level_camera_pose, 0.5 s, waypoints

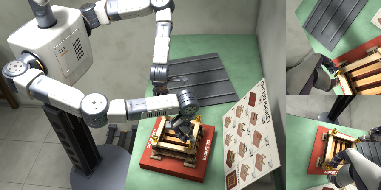R 63 989 720, 38 88 -29, -60 47 64, 23, tips 15 28 124, 23 66 125, 7 66 125, -10 41 66, -22 39 59. L -31 1017 921, -14 88 -45, -12 -47 -88, 18, tips 15 -30 125, 24 -63 125, 6 -63 125, -9 -40 66, -21 -39 59. Base. Camera 1198, -9 70 71, 99 12 0
R516747430538588471440547564023t500500500i500500500m500500500r500500500l500500500 L492754480486588455488453412018t500500500i500500500m500500500r500500500l500500500 B500500500

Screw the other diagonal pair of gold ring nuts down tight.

L492756480485588455485453413011t500494499i500505500m500505500l500500499 B500499500
